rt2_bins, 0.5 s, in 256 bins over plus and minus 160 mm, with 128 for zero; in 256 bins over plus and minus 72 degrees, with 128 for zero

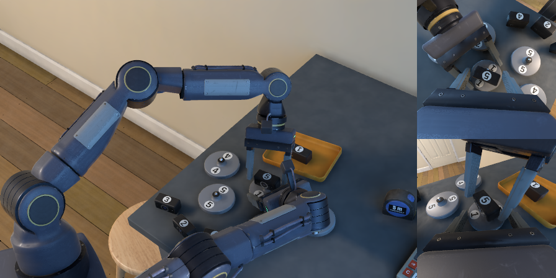R 584 247 888, -22 82 -52, 96 26 0, 89. L 583 257 925, -23 -45 -86, -88 47 0, 74. Camera 357 -824 2162, 7 71 -70, 97 -20 -11

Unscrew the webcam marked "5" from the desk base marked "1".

0 128 128 128 128 128 128 85 128 129 127 128 128 103 146
